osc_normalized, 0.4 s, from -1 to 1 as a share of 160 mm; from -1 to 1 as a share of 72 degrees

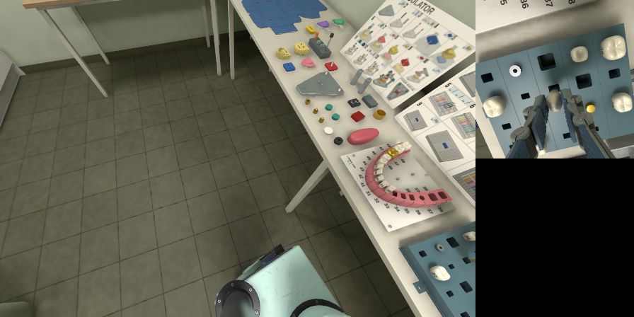R 488 -92 100, 0 0 -100, 97 -22 0, 21. Base. Camera -47 192 615, 24 43 -87, 87 -49 0

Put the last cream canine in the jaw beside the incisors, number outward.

[-0.030, 0.298, 0.265, 0.001, -0.003, 0.147, 0.76, 0.000, 0.000, 0.000]
